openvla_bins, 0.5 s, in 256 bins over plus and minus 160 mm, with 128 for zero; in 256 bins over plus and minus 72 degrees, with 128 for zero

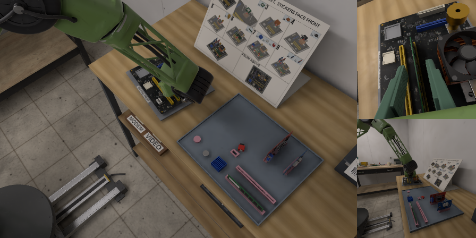R -41 -133 1036, -34 -15 93, 84 -48 23, 32. Base. Camera 850, -8 -53 -84

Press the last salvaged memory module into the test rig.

134 116 75 122 130 109 78 128 128 128
